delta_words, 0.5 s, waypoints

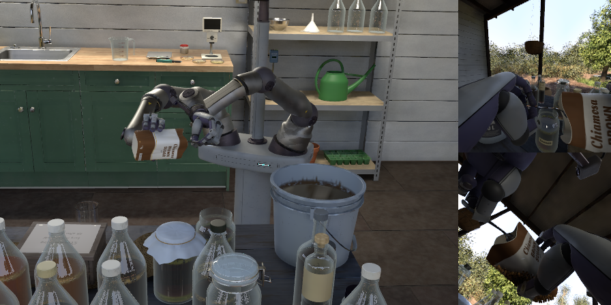R -204 536 1507, 6 10 -99, 15 -98 -10, 78, tips 18 1 137, 27 97 139, 6 93 138, -16 96 134. L -67 562 1534, -15 65 -74, -74 42 52, 0, tips 18 -41 112, 24 -58 113, 5 -37 101, -11 -28 77. Camera 856, 1 35 94, 100 -3 0

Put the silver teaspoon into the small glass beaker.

R right 0 tipaway 0 close 16t499517500i500496500m500492499r500499500 L right 2 up 1 away 1 tipaway 0t500500499i500501499m500499503r500500501
